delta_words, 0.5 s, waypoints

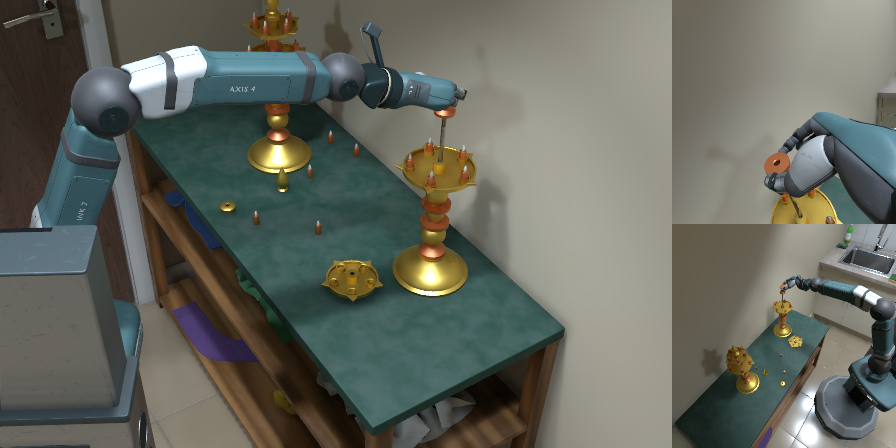R 191 827 1327, 38 53 76, 90 0 -45, 18, tips 15 23 125, 16 68 126, 6 45 63. Base. Camera 1253, 0 65 76, 100 0 0

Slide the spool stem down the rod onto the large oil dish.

R down 11 close 15t503526493i503476492m500500500 B500500500
